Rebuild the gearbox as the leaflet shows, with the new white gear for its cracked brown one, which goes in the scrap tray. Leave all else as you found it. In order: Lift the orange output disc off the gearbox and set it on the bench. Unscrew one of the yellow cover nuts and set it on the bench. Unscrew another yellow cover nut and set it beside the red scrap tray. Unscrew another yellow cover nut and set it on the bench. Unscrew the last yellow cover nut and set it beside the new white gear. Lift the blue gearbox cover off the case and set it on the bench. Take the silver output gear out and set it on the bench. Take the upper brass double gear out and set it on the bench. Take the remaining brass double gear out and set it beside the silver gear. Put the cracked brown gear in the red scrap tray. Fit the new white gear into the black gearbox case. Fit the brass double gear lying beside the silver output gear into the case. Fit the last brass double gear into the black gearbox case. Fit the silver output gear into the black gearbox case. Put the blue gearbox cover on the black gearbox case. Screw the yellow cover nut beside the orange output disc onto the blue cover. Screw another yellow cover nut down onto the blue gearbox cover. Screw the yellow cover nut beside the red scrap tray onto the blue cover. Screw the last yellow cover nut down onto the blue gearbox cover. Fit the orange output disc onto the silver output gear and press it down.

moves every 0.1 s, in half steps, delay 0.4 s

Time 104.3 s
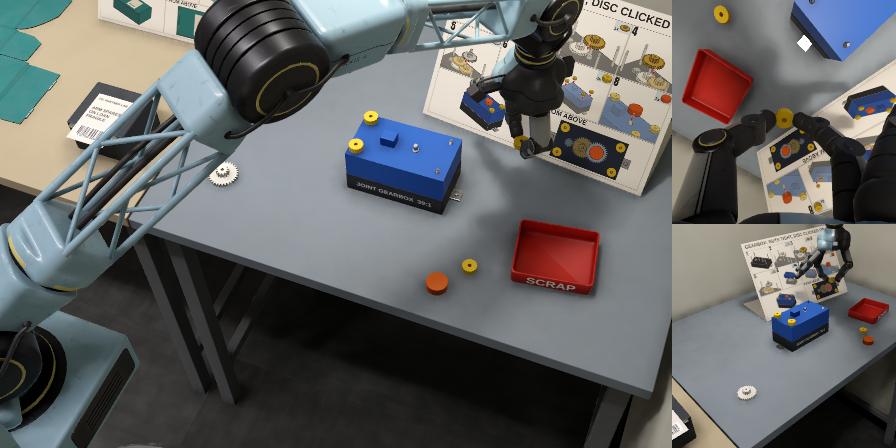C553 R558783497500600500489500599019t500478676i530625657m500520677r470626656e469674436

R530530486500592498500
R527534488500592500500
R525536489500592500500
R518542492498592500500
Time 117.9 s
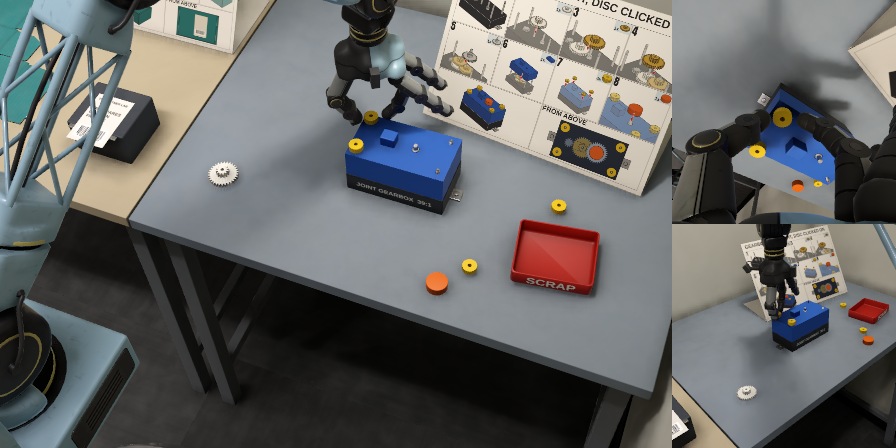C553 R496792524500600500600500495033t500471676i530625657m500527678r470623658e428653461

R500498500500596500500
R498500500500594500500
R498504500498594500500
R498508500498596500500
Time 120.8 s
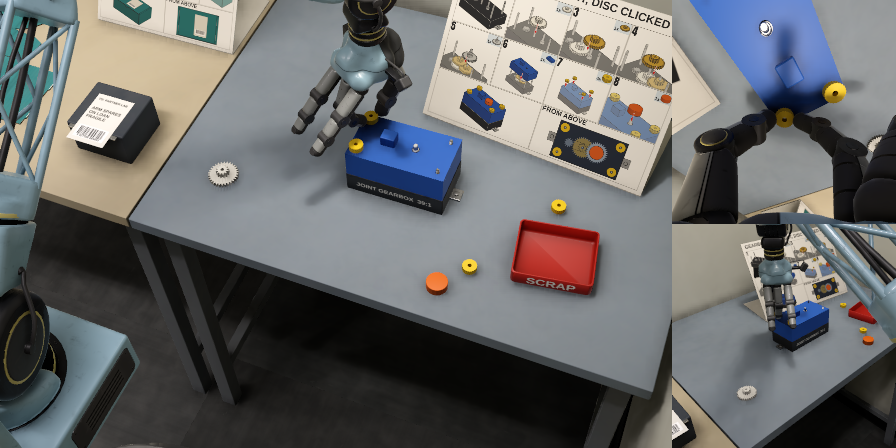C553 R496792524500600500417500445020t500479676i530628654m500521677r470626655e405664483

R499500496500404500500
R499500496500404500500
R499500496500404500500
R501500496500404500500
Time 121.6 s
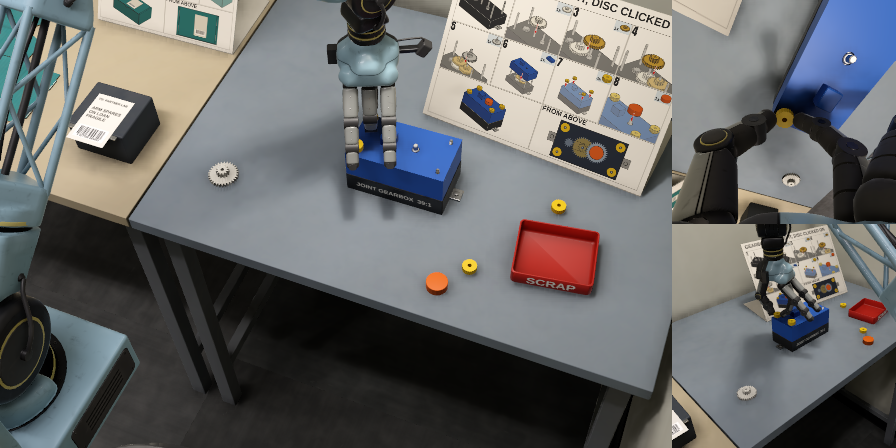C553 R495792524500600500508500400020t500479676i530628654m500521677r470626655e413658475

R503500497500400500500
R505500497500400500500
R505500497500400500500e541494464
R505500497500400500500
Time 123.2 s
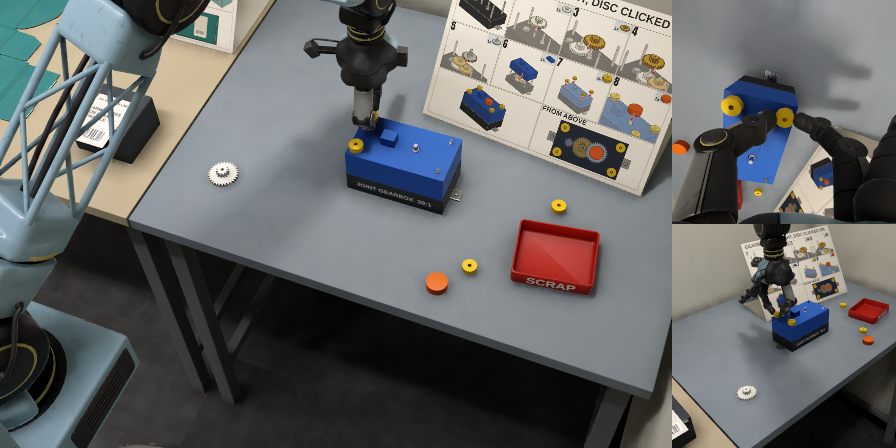C553 R495792524500600500503500600019t500479676i530628654m500522677r470626655e442654448

R500502502500402500500
R498500500500402502500e541516466
R498500500500402502500
R498502500501404502500
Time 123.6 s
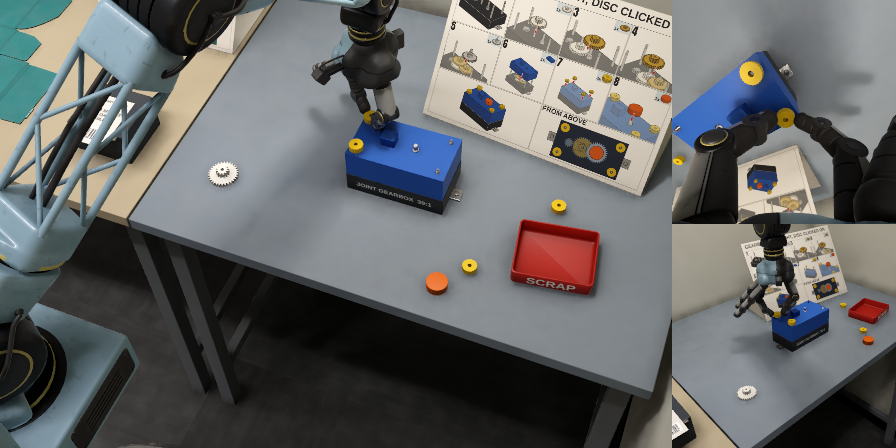C553 R496792524500600500435501576019t500480676i530628654m500522677r470626655e449655442

R496502499500406500500
R496502499500406500500
R497502497500406500500
R497502497500406502500
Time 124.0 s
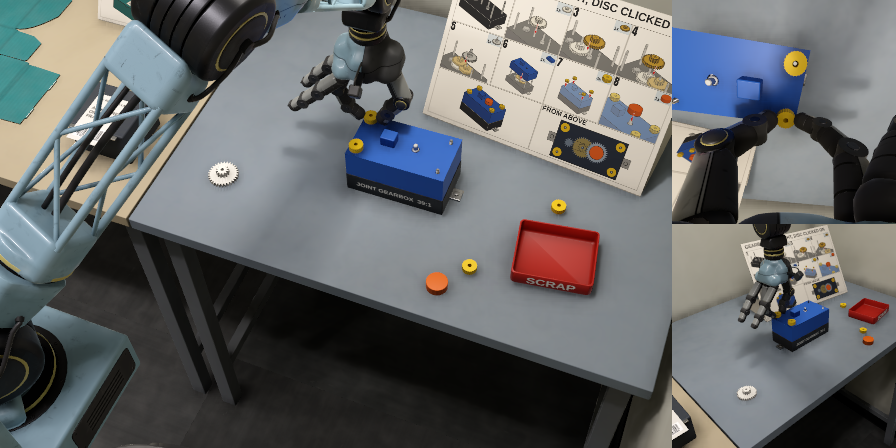C553 R496792524500600500401500513019t500480676i530628654m500522677r470626655e457659435

R497502495500406502500
R497502497500424502500
R497500495500460500500
hold
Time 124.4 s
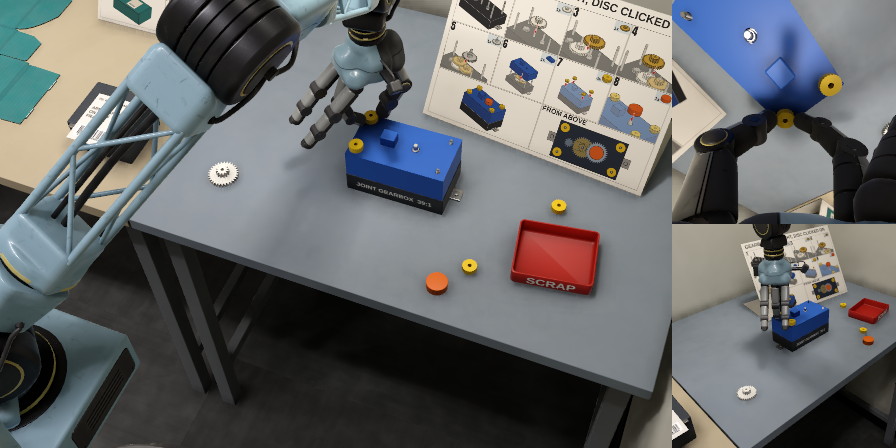C553 R496792524500600500416500445019t500479676i530628654m500522677r470626655e463663430

R497502495
hold
R497502495498496500500t500500501m500496499
R497502495498482500500t500500501m500499500
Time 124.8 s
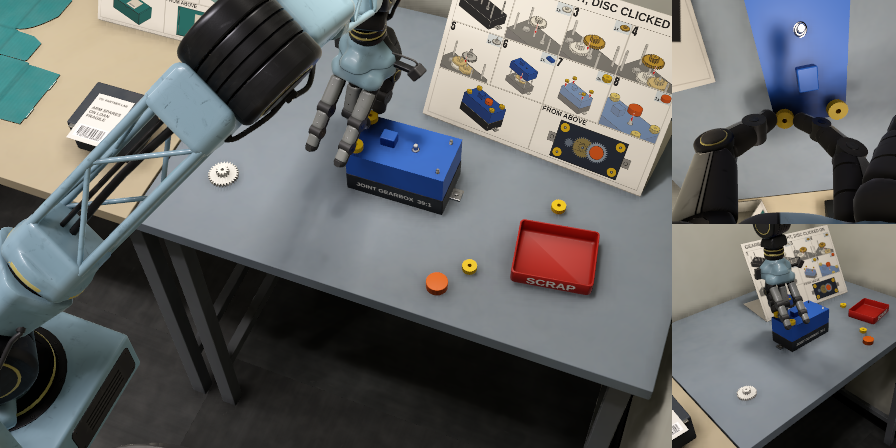C553 R496792524500600501441501419019t500479676i530628654m500521677r470626655e467665427

R499502496500476502500t500500499m500501500
R499502498500480502500t500501499
R499502498500504500500t500500499m500502500
R496502499498548500500m500502500
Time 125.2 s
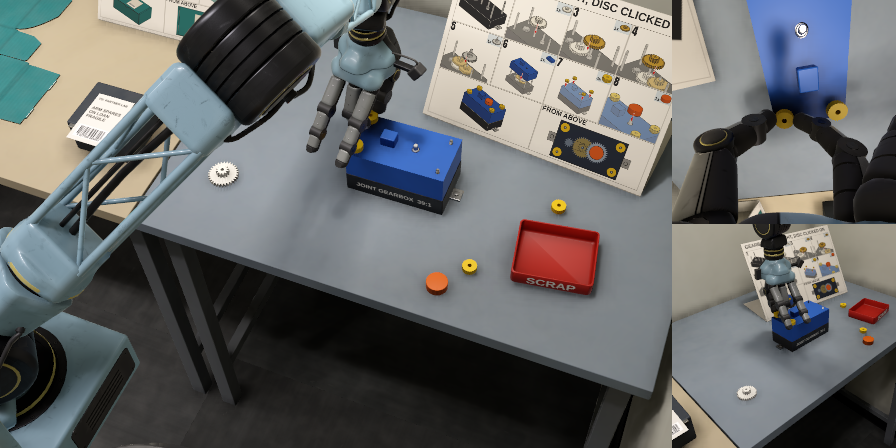C553 R496792524501600500446500416021t500477677i530628654m500521677r470626655e467665427

R498500500500584500500t500497499m500504500e477482521
R498502501500596500500m500503500
R500500498500596500500m500501500
R500498502500594500500t500498500i500499501
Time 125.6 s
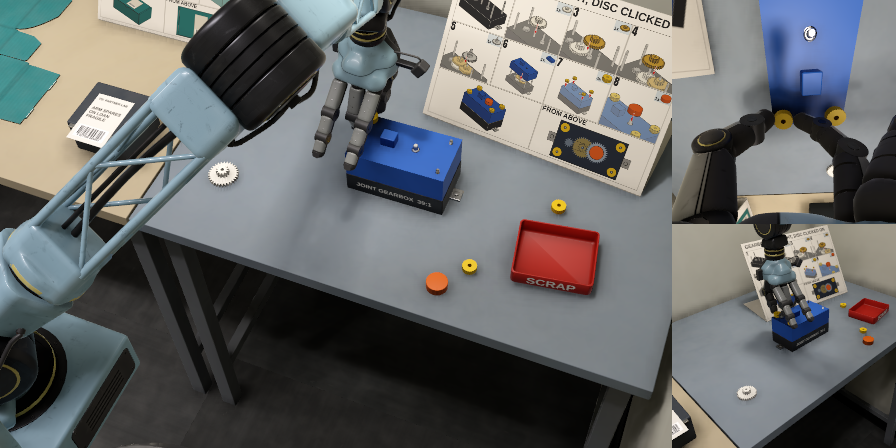C553 R496792523500600500441500420024t500475676i530628654m500523677r470626655e466665427

R500498502500594500500t500497500i500498502m500500501r500499501
R500496500500596500500m500501501
R500492500500596500500i500498502
R500488500498598500500m500501500r500499501
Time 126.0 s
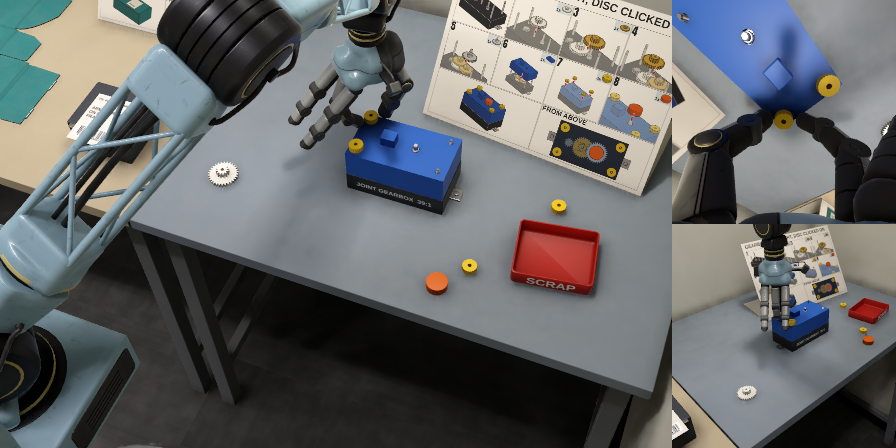C553 R495792524500600500402500478029t500473675i530628654m500525677r470626655e460661432

R500490500498596500500m500501500
R500494502500594500500i500499501
R500498500500596498500
R500500500500598498500
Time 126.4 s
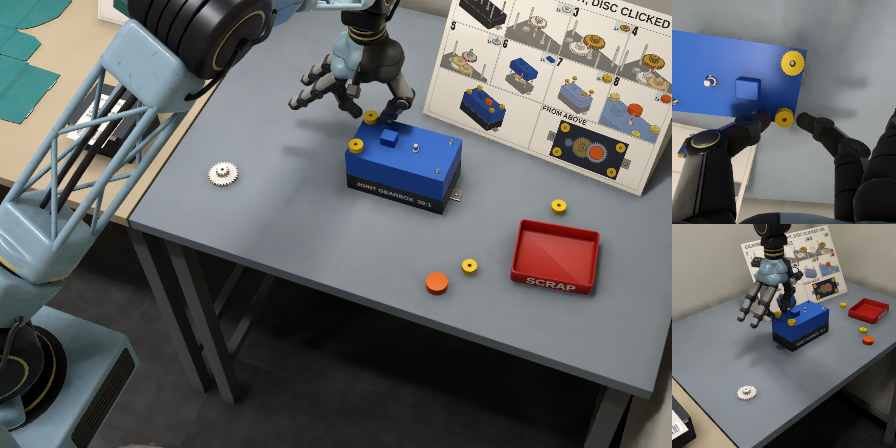C553 R495791524500600500413500549032t500471676i530626656m500526678r470625656e452656438

R500502500500598500500
R502506500500598500500e478498526
R502512500500598500500
R500510500500598500500
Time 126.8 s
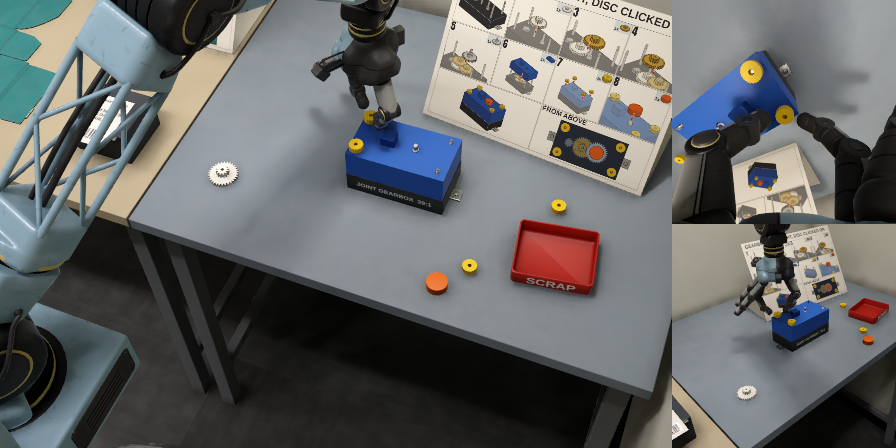C553 R495790524500600500467500594032t500471675i530625657m500527678r470625657e445653444

R500502500500598500500
R500498500500598500500
R500500500500598500500
R500500500498598500500
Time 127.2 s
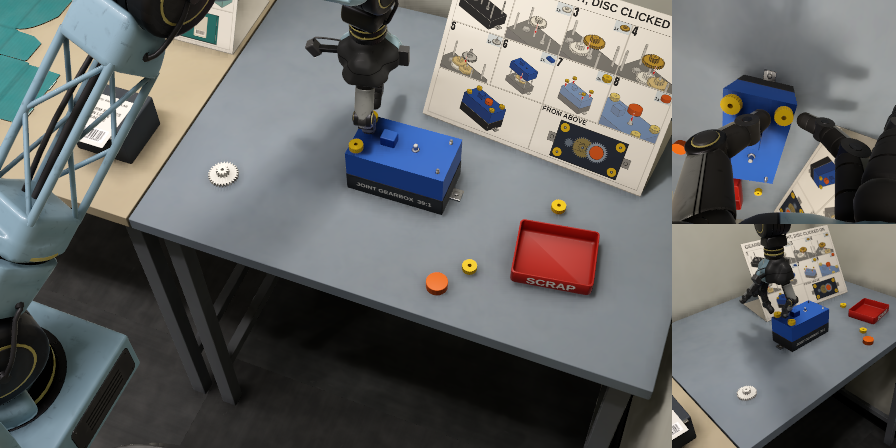C553 R496792524500600500530500595032t500471675i530625657m500527678r470625657e441653449

R498500500498598500500
R498498500500596498500
R500494498500596498500
R500488498500598500500
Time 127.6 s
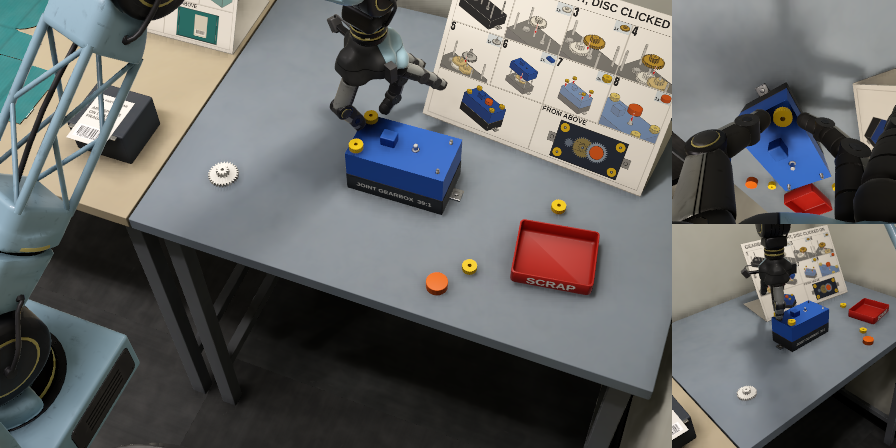C553 R496792524499600500591501542032t500471675i530625657m500527678r470625657e433653457

R498490500500598500500
R500494500500598500500
R500498500500598500500
R500500500498596500500
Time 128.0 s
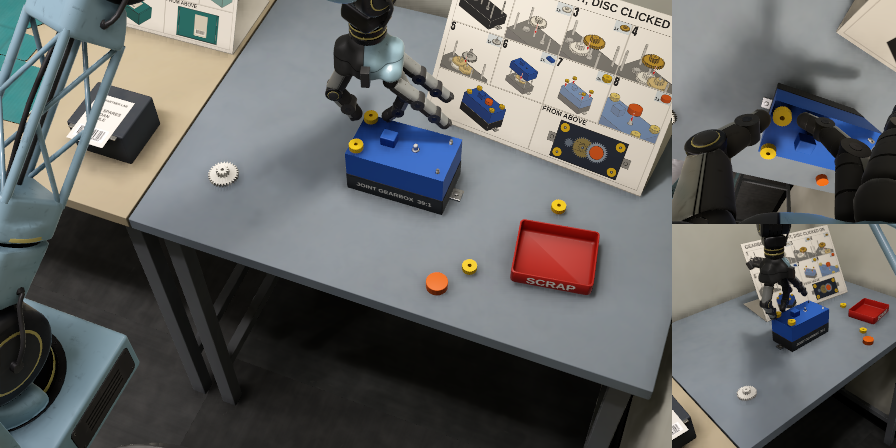C553 R496791524500600500595500470032t500471675i530625657m500527678r470625657e425653462

R498500500498594500500
R498504501500596500500
R498510500500598500500
R498510500498596500500
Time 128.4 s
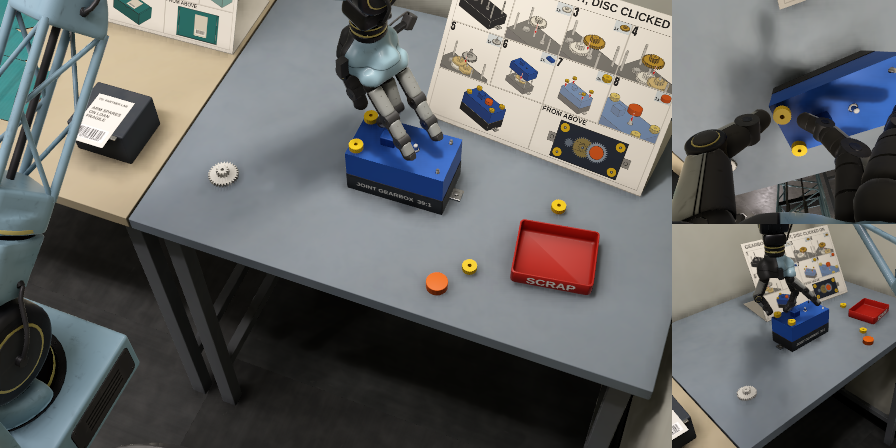C553 R496790523500600500551500414032t500471675i530625657m500527678r470625657e418655469

R498508500498594500500
R500504500500594498500
R500504500500594500500
R500502502500590500500
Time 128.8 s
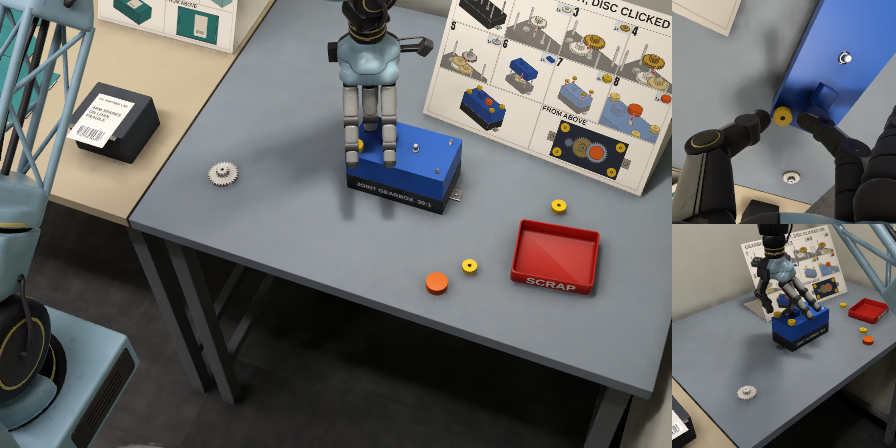C553 R496791523499600500489500401033t500471675i530625657m500527678r470625657e413657473

R500500500498558500500
R500500498498522500500
hold
R500500500
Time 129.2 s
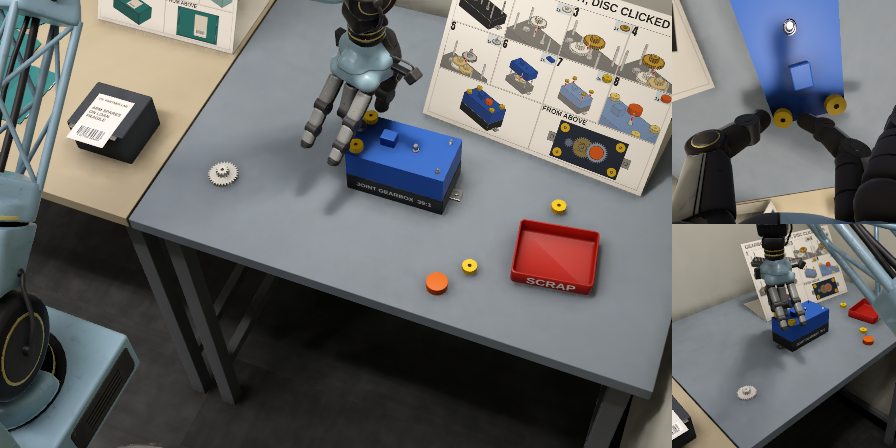C553 R495792524500600500422500437033t500471675i530625657m500527678r470625657e406663482

Rt500506500i500502498m500497501r500501499
Rt500506501m500493498
Rm500493498
Rt500505500i500502498m500493498r500501499
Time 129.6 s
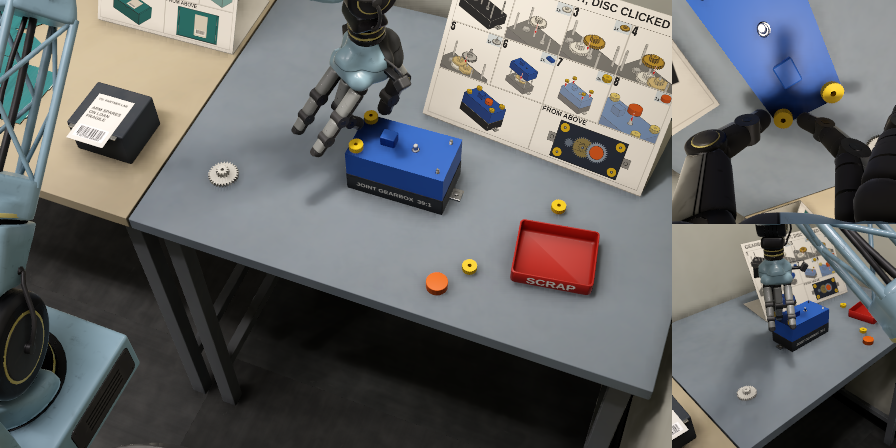C553 R495792524500600500416500445033t500471675i530625657m500527678r470625657e404664483

Rt500507500m500493498
Rt500508499m500493497
Rt500509498i500502498
Rt500510497
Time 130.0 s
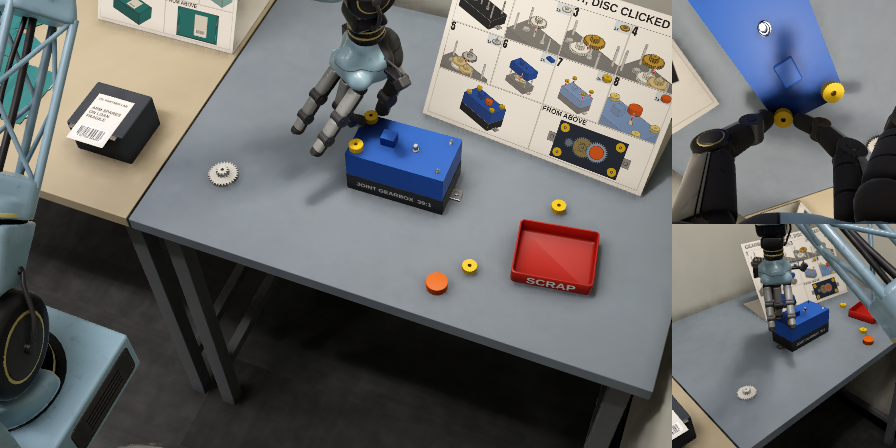C553 R495792524500600500416500445021t500476677i530626656m500520676r470626655e404664483

Rt500512496
Rt500512495i500502498m500493498
Rt500512495
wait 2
R499500498500460500500
R499500498500422500500
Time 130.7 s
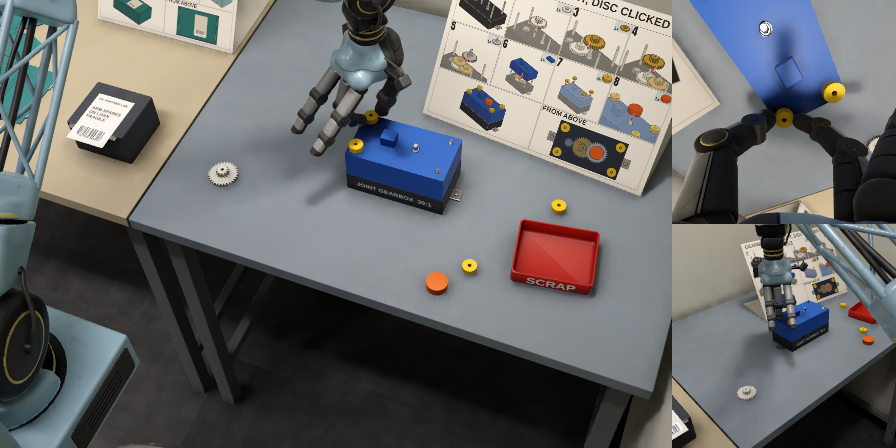C553 R496792524500600500416500445020t500478676i530627655m500521676r470626655e404664483

R499498496500406500500
R499500496500404500500
R499500496500404502500
R499500496500404502500
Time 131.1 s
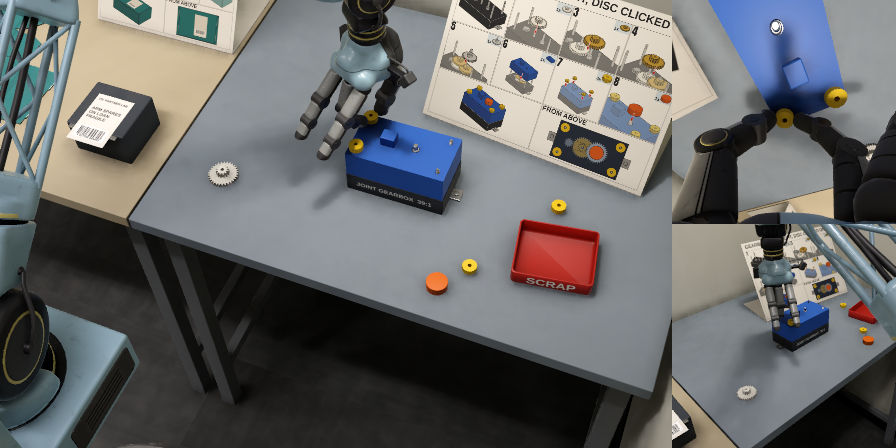C553 R496792524500600500435500424020t500479676i530627655m500521676r470626655e407662481

R501500496500404500500
R501498496500402500500
R501500496500402500500
R503500497500402500500
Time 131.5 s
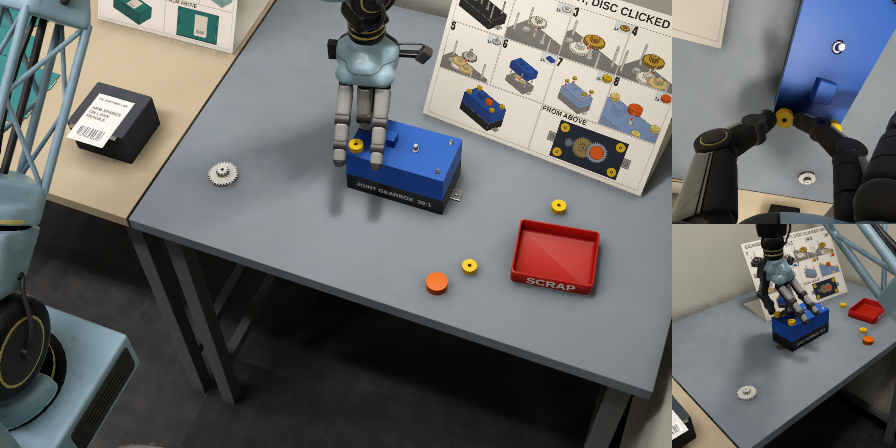C553 R496792524500600500500500400020t500479676i530627655m500521676r470626655e413658474

R503498497500400500500
R503500497500400500500e542488463
R505500497500400500500
R505500497500400502500
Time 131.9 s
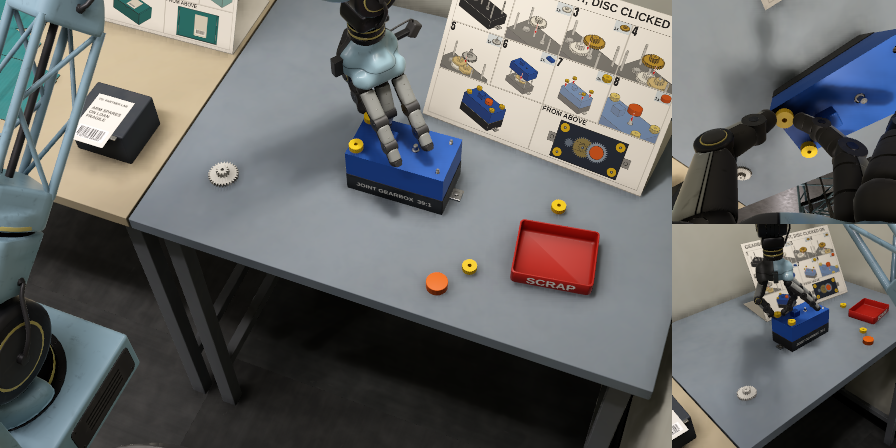C553 R495792524500600500566500425020t500479676i530627655m500521676r470626655e420655468

R505500497500400502500
R504500499502402500500
R504498499502402500500
R504500499500400500500
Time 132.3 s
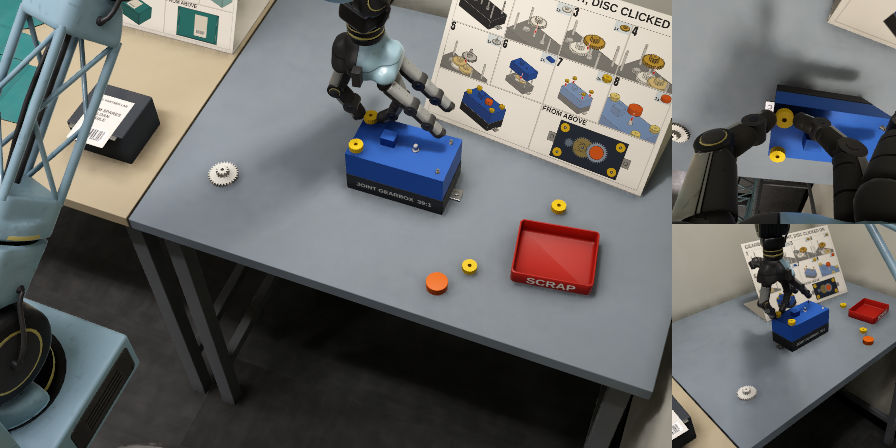C553 R495792524500600499599500489020t500479676i530627655m500521676r470626655e427653461

R504500501500400500500
R504500501500400500500
R504500501500400500500
R504500501500400500500
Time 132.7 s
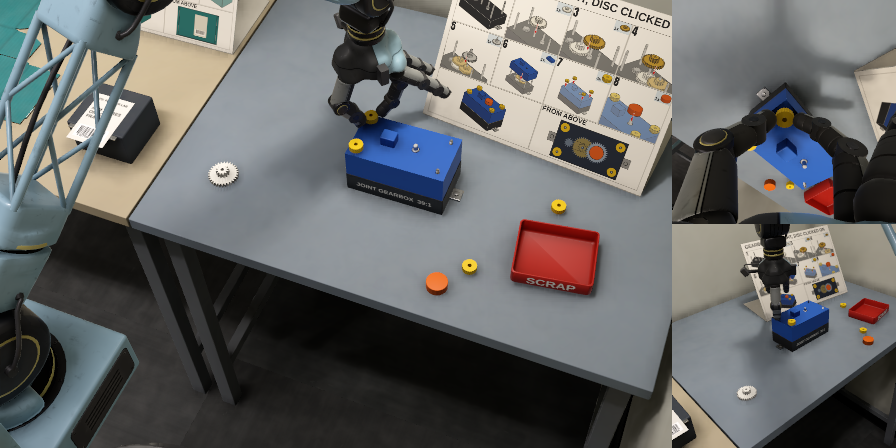C553 R495792524500600500581500558020t500479676i530627655m500521676r470626655e434653455

R502500500502400500500
R501500502500400502500
R501500502500400502500
R500500502500400500500
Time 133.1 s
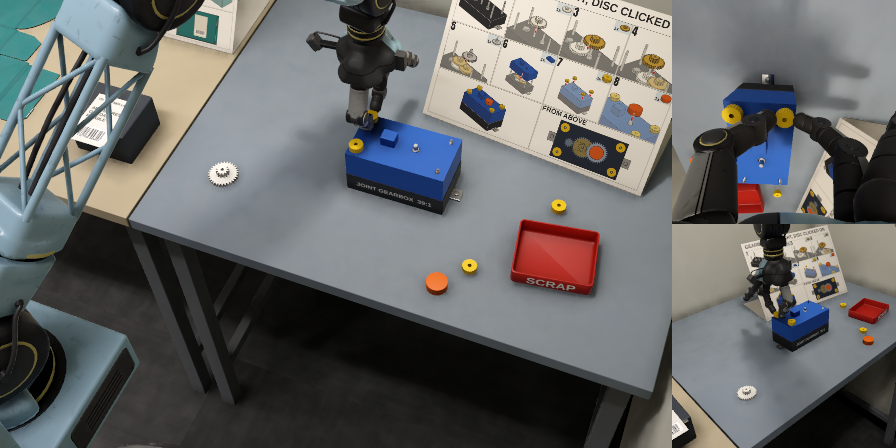C553 R495792524500600500530500595020t500479676i530627655m500521676r470626655e439653451

R500500502502402500500
R500500502500402500500
R498500501500402500500
R498500500500402500500t500499500i500502498
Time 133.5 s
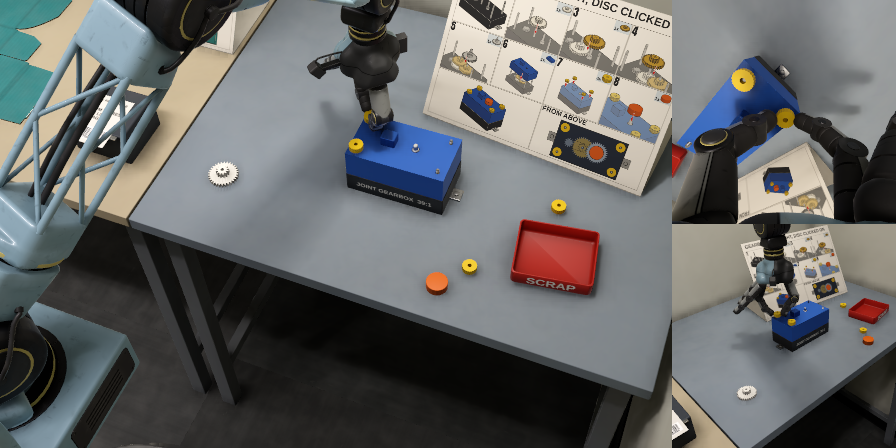C553 R496792524500600500449500586020t500480676i530627655m500522677r470626655e448655443

R498502500500404502500t500499501e538520468
R498502500500406502500
R500500498500406500500t500502500
R500502498500406500500t500505499
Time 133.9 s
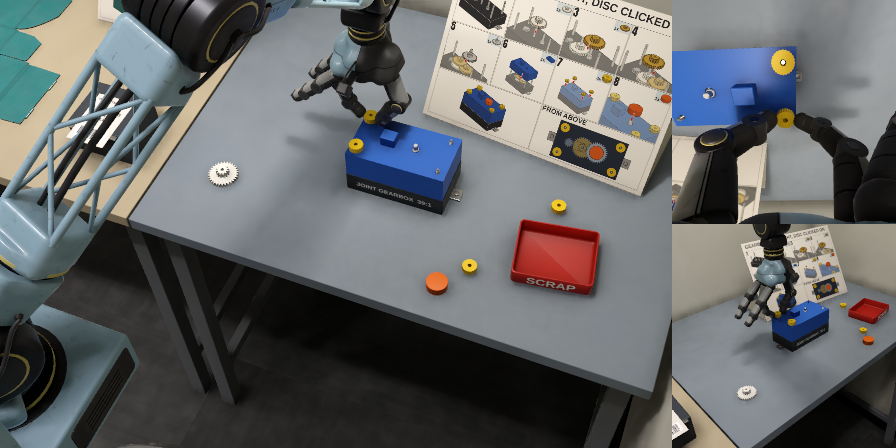C553 R496792524501600500405500530020t500479676i530627654m500522677r470626655e454657437

R500502498500406500500t500508498
R500502498500406502500
R500502498500424502500
R500502498500462500500t500503499
